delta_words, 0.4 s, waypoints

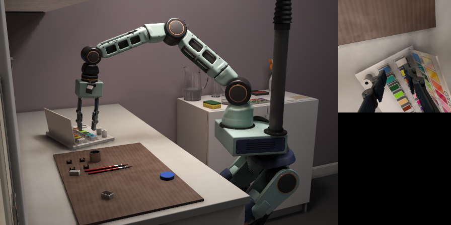R -332 397 1422, -12 99 3, -88 -9 -47, 43. Base. Camera 482, 0 24 97, 100 1 0

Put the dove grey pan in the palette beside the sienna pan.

R right 27 down 3 near 156 tipnear 14 cw 14 tipright 5
